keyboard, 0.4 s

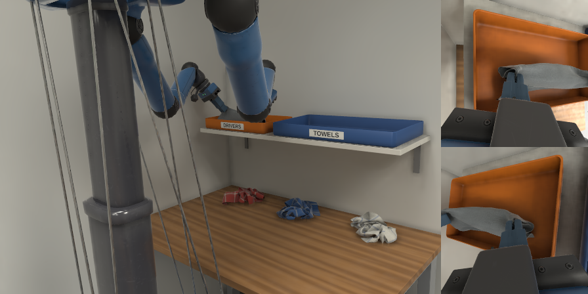R 160 190 1584, 1 74 67, 81 39 -43, 2. L 2 190 1741, 61 79 13, 54 -29 -79, 3. Camera 623, -1 20 98, 100 5 0

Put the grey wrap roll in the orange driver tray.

R> d9 f11 w9 k1 j2 x2 L> d9 f11 w9 k1 j1 x2
